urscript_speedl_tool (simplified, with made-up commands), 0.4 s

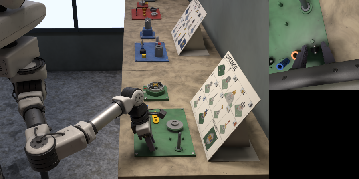R 60 823 1047, 32 95 0, -2 1 -100, 35. Base. Camera 1734, 0 49 87, 100 1 0

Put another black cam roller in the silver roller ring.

speedl(in_tool([-0.001, 0.000, 0.002, 0.00, 0.00, 0.00]), a=5)
rq_move(221)
set_base([0.000, 0.000, 0.000])
